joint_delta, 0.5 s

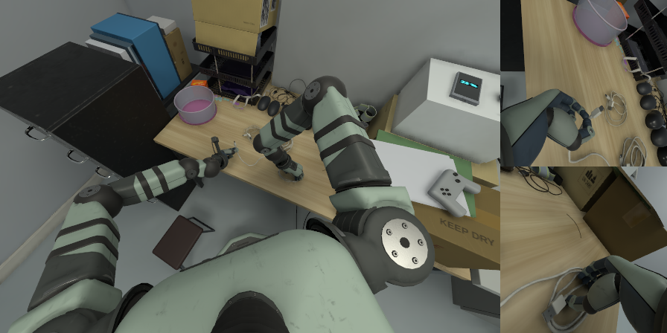R joints 100 17 31 101 70 -11 113, 366 -310 764, 6 -6 -100, -59 -81 1, 33, tips 13 16 104, 17 62 106, 3 62 105, -10 62 102. L joints 69 19 80 92 18 38 35, 530 -105 833, 29 -92 -27, -59 -39 71, 0, tips 14 -32 91, 16 -42 92, 5 -38 53, -8 -36 47. Torso joints 726. Camera 116 -22 1441, 45 -16 -88, -33 -94 0

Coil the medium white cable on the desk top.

R479559519359483286654501t500500500i500500500m499502501r500500500 L512454566459698485632500t503484490i503513489r500501501
